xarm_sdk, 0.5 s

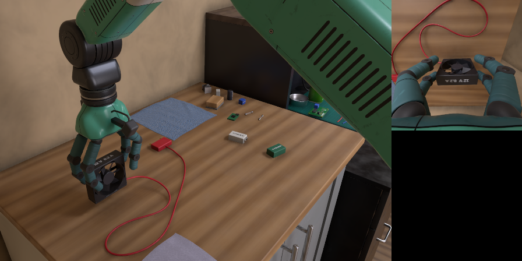R 642 -13 96, 0 0 -100, 0 100 0, 67, tips 18 -42 146, 18 41 147, -18 46 146, -18 -46 146. Camera 167 296 499, 56 -66 -50, -76 -65 1
arm.set_servo_cartesian([641.6, -13.2, 96.2, -179.9, -0.1, -180.0])
arm.set_gripper_position(453)
arm.move_thumb(18.4, -41.7, 146.4)
arm.move_index(18.4, 41.4, 146.9)
arm.move_middle(-18.4, 46.1, 146.4)
arm.move_ring(-18.4, -45.7, 146.4)

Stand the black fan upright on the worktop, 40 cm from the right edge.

arm.set_servo_cartesian([637.2, -15.5, 100.0, -179.9, -0.1, -180.0])
arm.set_gripper_position(454)
arm.move_thumb(18.4, -41.9, 146.4)
arm.move_index(18.4, 41.8, 147.0)
arm.move_middle(-18.4, 30.6, 145.7)
arm.move_ring(-18.4, -29.7, 145.6)
